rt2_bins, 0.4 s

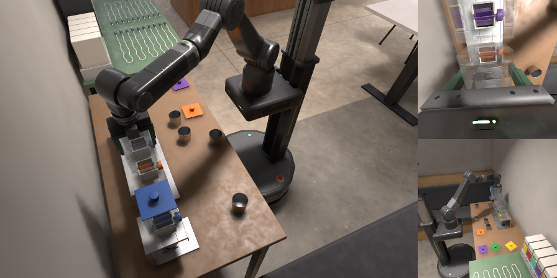R 664 299 296, -1 0 -100, -100 0 1, 88. Base. Camera 652 853 912, -24 -61 -76, -92 39 -1

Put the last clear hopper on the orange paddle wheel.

0 129 128 123 128 128 128 77 128 128 128
